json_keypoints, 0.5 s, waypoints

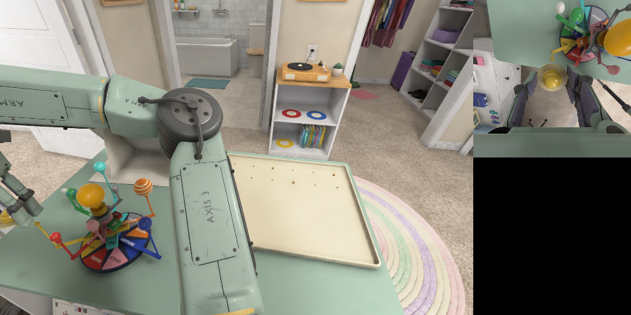R 535 398 198, 0 0 -100, -5 -100 0, 51. Base. Camera 242 -6 531, 79 -6 -61, -7 -100 0
{"arm": {"points": [535.0, 397.7, 318.3, 536.6, 433.3, 198.3, 533.0, 362.2, 198.3]}, "base": [0.0, 0.0, 0.000]}

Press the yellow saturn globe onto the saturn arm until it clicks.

{"arm": {"points": [544.6, 397.1, 315.3, 546.0, 428.0, 195.4, 542.8, 366.4, 195.3]}, "base": [0.2, 0.4, 0.000]}
